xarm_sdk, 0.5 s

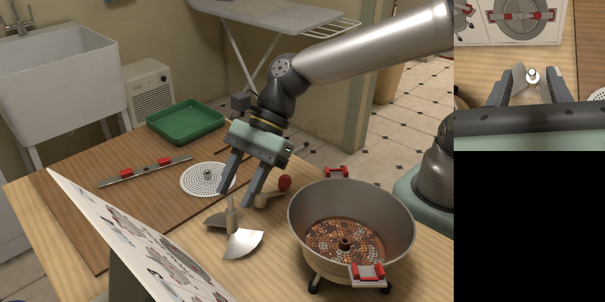R 561 -175 962, 67 8 -74, 11 -99 0, 46. Camera 861 205 1390, -50 -65 -57, -77 64 -7
arm.set_servo_cartesian([561.2, -174.8, 961.9, 179.9, -42.1, 6.6])
arm.set_gripper_position(354)

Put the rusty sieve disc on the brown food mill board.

arm.set_servo_cartesian([506.0, -97.6, 1005.5, 179.1, -34.0, 16.1])
